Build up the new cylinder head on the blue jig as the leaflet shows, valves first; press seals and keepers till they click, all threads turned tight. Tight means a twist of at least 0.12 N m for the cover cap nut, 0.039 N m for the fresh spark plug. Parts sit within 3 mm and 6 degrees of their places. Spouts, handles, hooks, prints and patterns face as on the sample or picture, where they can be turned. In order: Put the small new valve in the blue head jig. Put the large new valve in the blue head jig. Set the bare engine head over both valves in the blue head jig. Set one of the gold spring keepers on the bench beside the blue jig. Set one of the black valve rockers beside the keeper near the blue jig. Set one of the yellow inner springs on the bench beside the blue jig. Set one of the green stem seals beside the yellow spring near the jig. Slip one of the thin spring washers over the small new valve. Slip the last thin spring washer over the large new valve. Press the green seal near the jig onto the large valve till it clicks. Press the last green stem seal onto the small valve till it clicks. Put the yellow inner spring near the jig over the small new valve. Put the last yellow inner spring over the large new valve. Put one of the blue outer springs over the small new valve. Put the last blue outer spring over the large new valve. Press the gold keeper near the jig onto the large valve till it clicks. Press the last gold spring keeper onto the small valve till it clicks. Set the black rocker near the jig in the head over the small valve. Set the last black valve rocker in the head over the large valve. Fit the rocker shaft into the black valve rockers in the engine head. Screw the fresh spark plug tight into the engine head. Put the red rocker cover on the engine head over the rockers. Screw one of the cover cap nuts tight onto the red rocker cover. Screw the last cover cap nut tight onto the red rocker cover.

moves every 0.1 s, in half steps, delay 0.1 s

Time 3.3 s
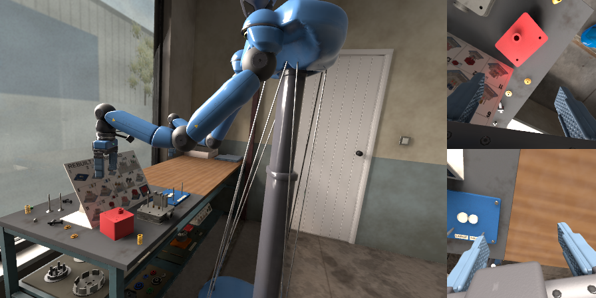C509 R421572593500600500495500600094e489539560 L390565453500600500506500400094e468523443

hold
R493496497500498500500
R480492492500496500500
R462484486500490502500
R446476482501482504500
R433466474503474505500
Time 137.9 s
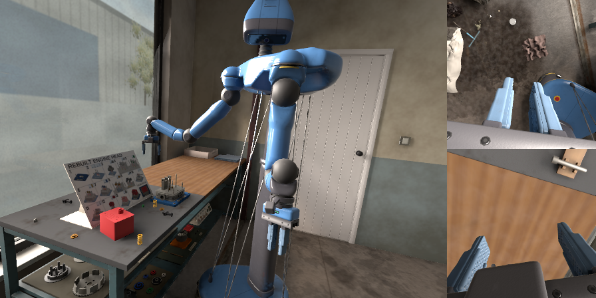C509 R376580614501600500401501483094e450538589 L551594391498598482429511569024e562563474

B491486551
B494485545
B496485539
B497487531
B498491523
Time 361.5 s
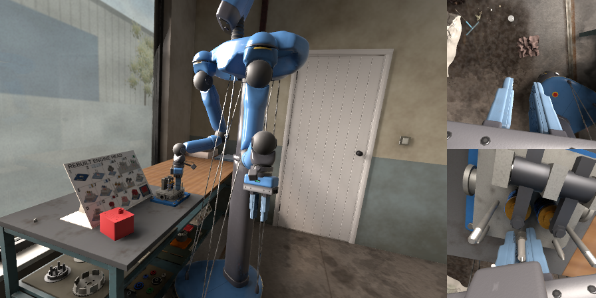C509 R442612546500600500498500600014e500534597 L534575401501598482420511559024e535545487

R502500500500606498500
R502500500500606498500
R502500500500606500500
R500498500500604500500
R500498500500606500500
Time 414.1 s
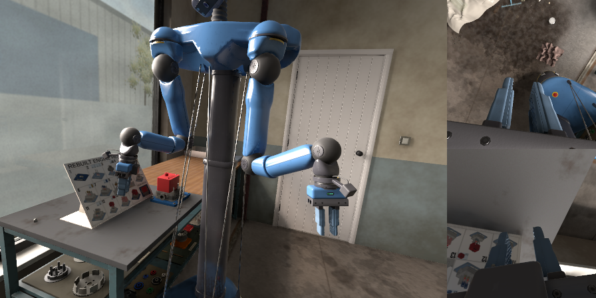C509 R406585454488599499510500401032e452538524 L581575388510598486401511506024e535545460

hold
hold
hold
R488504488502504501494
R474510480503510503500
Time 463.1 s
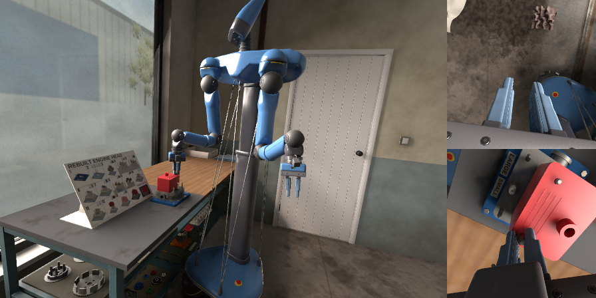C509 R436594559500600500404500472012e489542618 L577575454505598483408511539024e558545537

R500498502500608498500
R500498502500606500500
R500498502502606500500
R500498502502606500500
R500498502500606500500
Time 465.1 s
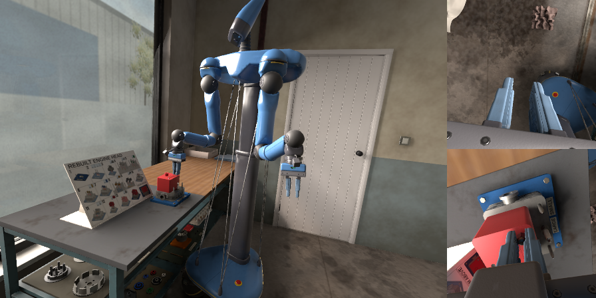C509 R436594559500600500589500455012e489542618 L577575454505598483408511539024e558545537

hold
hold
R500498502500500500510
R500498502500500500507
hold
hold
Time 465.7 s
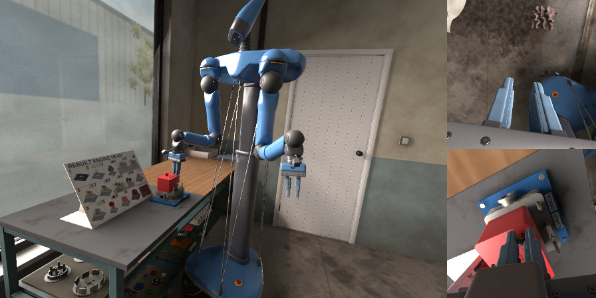C509 R436594559500600500585500447012e489542618 L577575454505598483408511539024e558545537

hold
hold
R500498498500496500500
R500498498500484500500
R500500500500468500500
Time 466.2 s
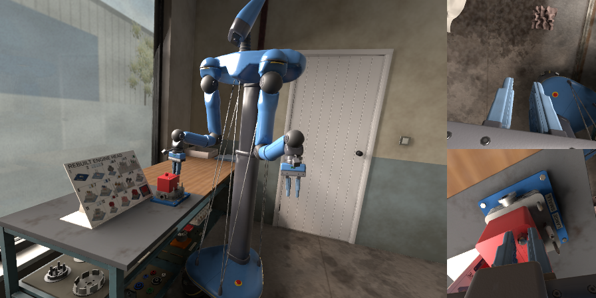C509 R436594559500600500586500449019e489542618 L577575454505598483408511539024e558545537

R500500500500452500500
R500500500500438500500
R500500500500418500500
R500500502500400500500
R500500500500392500500
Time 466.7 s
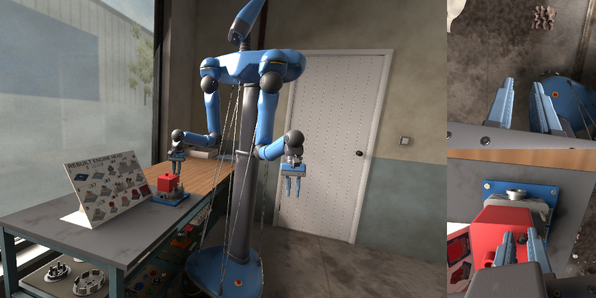C509 R436594559500600500600500506019e489542618 L577575454505598483408511539024e558545537

R500498500500390500500
R500498500500390500500
R500500500500390500500
R500500500500390500500
R500500500500390500500
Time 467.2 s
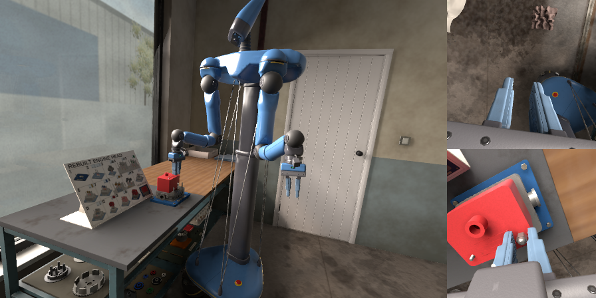C509 R436594559501600500545500589019e489543618 L577575454505598483408511539024e558545537

R500500500500390500500
R500500500500390500500
R500500500500392500500
R500500502500392500500
R500498502500390500500
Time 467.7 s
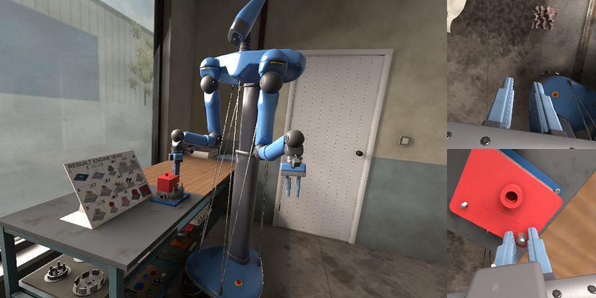C509 R436594559501600500447500584019e489543618 L577575454505598483408511539024e558545537

R502498500500390500500
R500500500500390500500
R500500500500390500500
R500500500498392500500
R500500500498390500500
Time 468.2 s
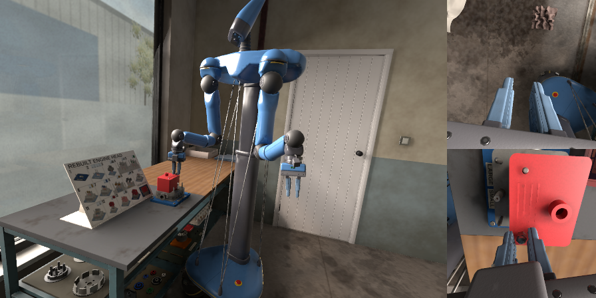C509 R436594559501600500400501497019e489543618 L577575454505598483408511539024e558545537

R500500500500390500500
R500498500500390502500
R500498500500390502500
R500500500500394500500
R500500500500410500500
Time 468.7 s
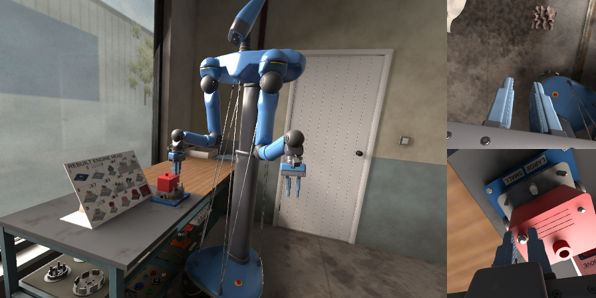C509 R436594559500600500452500412019e489542618 L577575454505598483408511539024e558545537

R500500500500430500500
R500500500500456500500
R500500500500478500500
hold
hold
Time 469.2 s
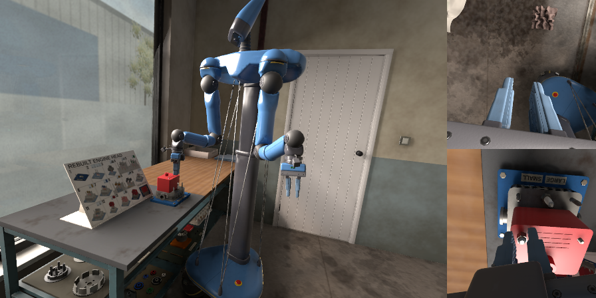C509 R436594559501600500497500400019e489543618 L577575454505598483408511539024e558545537

R500500500500500500490
hold
hold
hold
R500498502500504500500
R500498502500528500500
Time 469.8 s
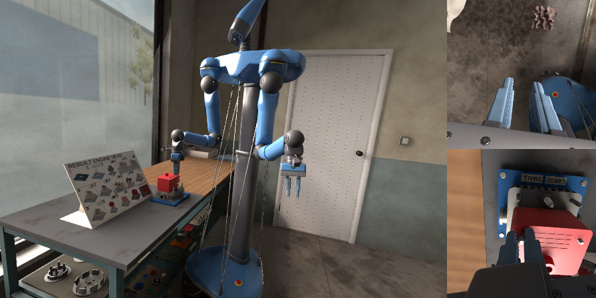C509 R436594559501600500497500400012e489543618 L577575454505598483408511539024e558545537

R500498502500556500500
R500498502500580500500
R500498502500598500500
R500498502500606500500
R500498500500608500500
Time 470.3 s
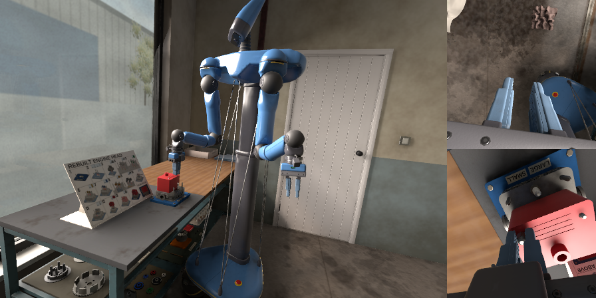C509 R436594559500600500443500418012e489543618 L577575454505598483408511539024e558545537

R500498500500608500500
R500498502500608500500
R500498502500608500500
R500498502500608500500
R500498502500608498500
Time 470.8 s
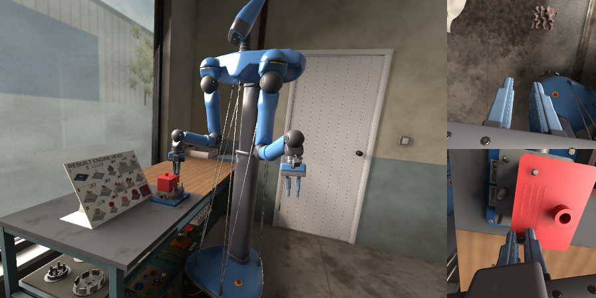C509 R436594559500600500400500506012e489542618 L577575454505598483408511539024e558545537

R500498502500608498500
R500498502500608500500
R500498502500608500500
R500498502500610500500
R500498502502608500500
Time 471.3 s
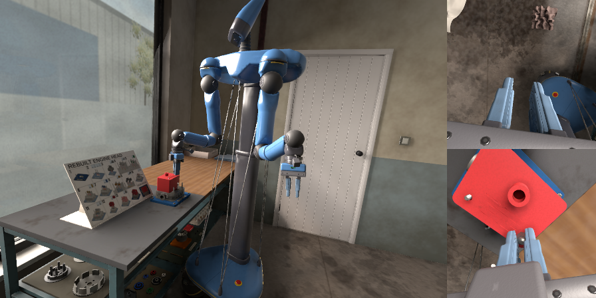C509 R436594559500600499453501588012e490542618 L577575454505598483408511539024e558545537

R500498502500608498500
R500498502500608500500
R500498502502608500500
R500498502500610500500
R500498502500610500500
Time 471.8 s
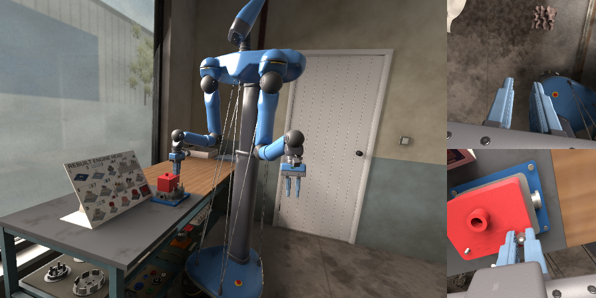C509 R436594559500600500550500587013e489542618 L577575454505598483408511539024e558545537

R500498502500610500500
R500498500500610500495
R500498500500606500500
R500498500500586500504
R498498500500562500500
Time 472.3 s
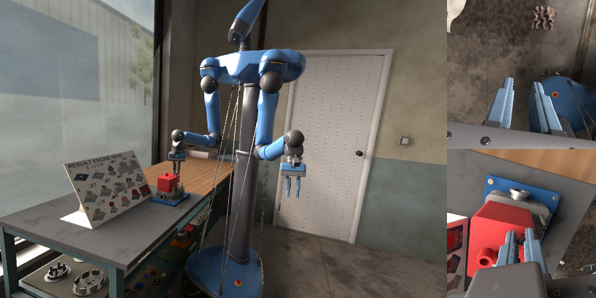C509 R436594559500600500600500503013e489542618 L577575454505598483408511539024e558545537

R498498498500536500500
R498498498500514500504
hold
hold
hold
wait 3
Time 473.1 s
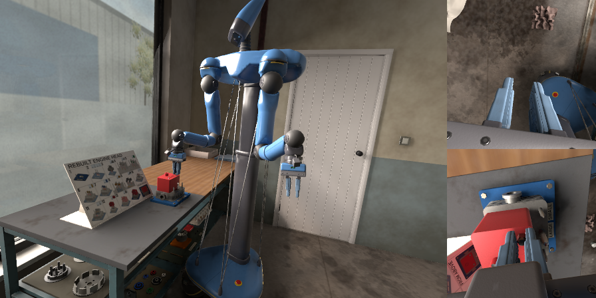C509 R436594559501600500596499474013e489543618 L577575454505598483408511539024e558545537

R498498498498500500510
R498498498498500500508
hold
hold
hold
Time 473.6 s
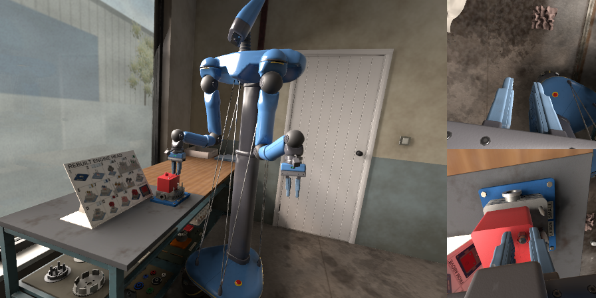C509 R436594559501600499596499473023e489543618 L577575454505598483408511539024e558545537

hold
hold
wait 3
R500502500
hold
hold
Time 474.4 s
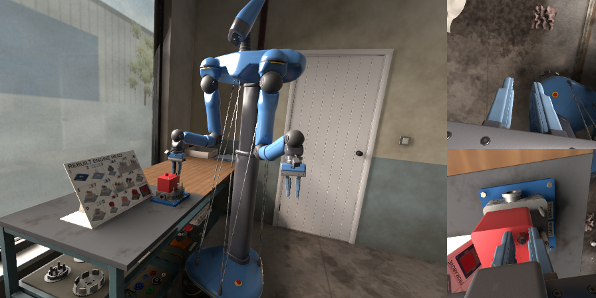C509 R436594559501600499596499474021e489543618 L577575454505598483408511539024e558545537

hold
R500484502
R496466502500500500505
R477456506
R453456513500500502500
R422472520494504506500
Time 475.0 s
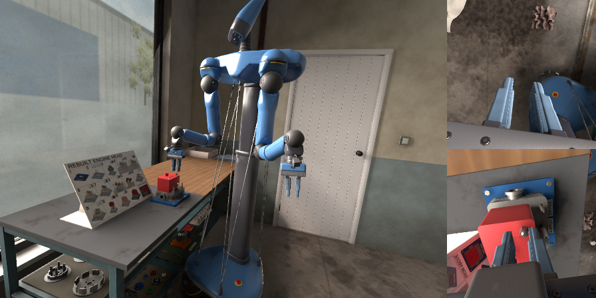C509 R434588559501600499596499474021e489543616 L577575454505598483408511539024e558545537

R402490527485508509500
R393502532481508511500
R395508536481508511500
R399512541483508511500
R402518545483510511500
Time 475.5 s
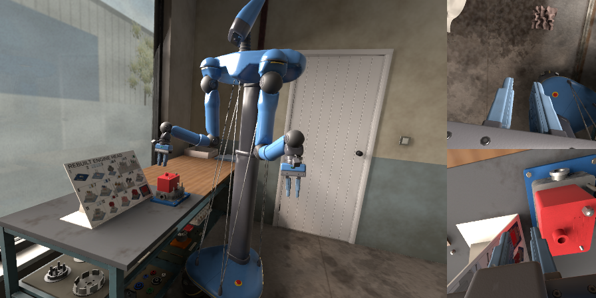C509 R409585567493599486595502468026e485545606 L577575454505598483408511539024e558545537

R406524551481510511500
R410528556481508511500
R408532547481508511500
R403536533481508511500
R401538511481508511500
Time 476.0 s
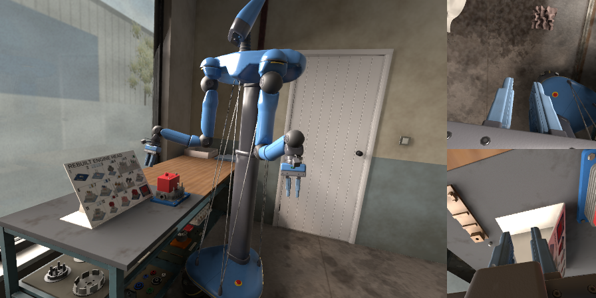C509 R384592580483594470591504460026e473545601 L577575454505598483408511539024e558545537

R399538489479508509500
R398538475479508509500
R398536465481510509500
R403530451479510509500
R412522437477508508500
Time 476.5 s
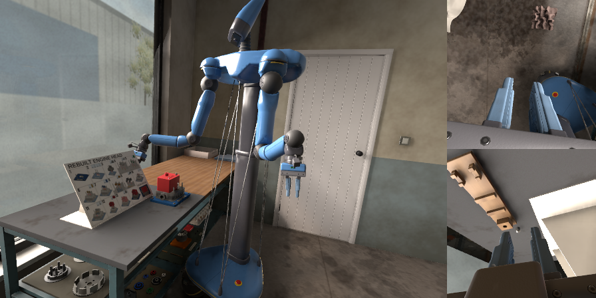C509 R356602578473585455588502452026e451542602 L577575454505598483408511539024e558545537

R431516425481506507500
R448512418488504505500
R465508423494502504500
R479504434
R488502451
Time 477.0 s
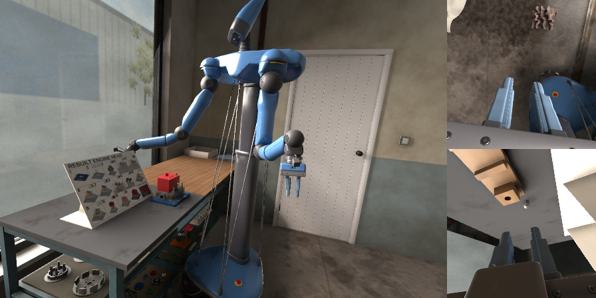C509 R338607559467577445586500448026e433535598 L577575454505598483408511539024e558545537

R494500469
R497500486
hold
hold
hold
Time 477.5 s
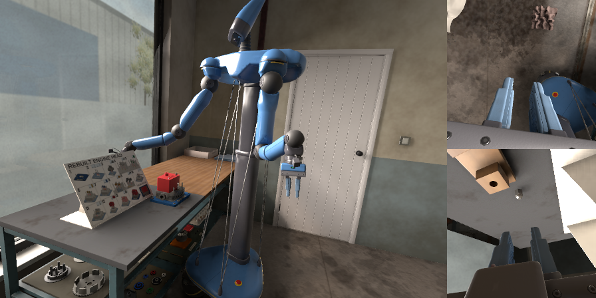C509 R336607552467577445585500448026e430533595 L577575454505598483408511539024e558545537

R502504498 L500504500
R502518498e502518500 L500518500e500518500
R500534500e502536500 L500534500e500536500
R500542500e500544500 L500542500e500544500
R498538500e500542500 L500538500e500542498
